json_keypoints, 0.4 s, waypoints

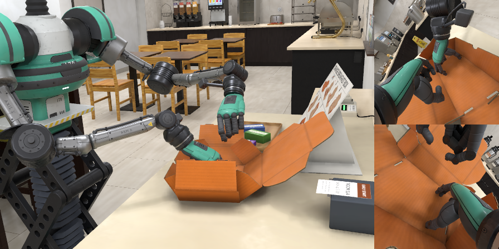R 532 19 17, 2 1 -100, 94 33 2, 86, tips 15 -4 124, 24 97 126, 6 96 126, -10 40 66, -21 39 60. L 557 116 112, 11 -11 -99, -11 99 -12, 20, tips 17 -22 106, 17 -72 108, 7 -43 74, -10 -40 66, -21 -39 60. Base. Camera 943 -921 495, -43 86 -28, 90 43 -5
{"right": {"points": [529.5, 17.6, 137.0, 482.3, 1.7, 15.7, 581.9, 36.6, 18.3], "thumb": [15.0, -4.0, 123.8], "index": [23.8, 97.1, 125.6], "middle": [6.0, 96.2, 126.1], "ring": [-9.6, 40.4, 66.4], "little": [-21.3, 38.8, 59.7]}, "left": {"points": [543.7, 129.3, 230.9, 554.5, 136.3, 109.9, 559.0, 96.7, 114.7], "thumb": [17.1, -22.3, 106.3], "index": [17.2, -71.8, 107.7], "middle": [6.5, -43.1, 74.3], "ring": [-10.0, -40.1, 65.9], "little": [-21.1, -38.9, 59.6]}, "base": [0.0, 0.0, 0.000]}

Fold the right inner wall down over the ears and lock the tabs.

{"right": {"points": [516.9, 6.1, 129.7, 468.9, -7.7, 8.1, 571.6, 23.4, 11.4], "thumb": [14.8, -3.7, 124.9], "index": [24.2, 97.7, 125.6], "middle": [6.0, 100.2, 126.1], "ring": [-9.4, 40.3, 65.7], "little": [-20.8, 38.8, 59.5]}, "left": {"points": [544.8, 129.3, 230.3, 555.4, 136.4, 109.3, 559.9, 96.7, 114.1], "thumb": [17.0, -22.5, 106.3], "index": [17.2, -71.7, 107.7], "middle": [6.5, -43.1, 74.4], "ring": [-10.0, -40.2, 65.8], "little": [-20.9, -38.8, 59.7]}, "base": [0.0, -0.1, 0.000]}
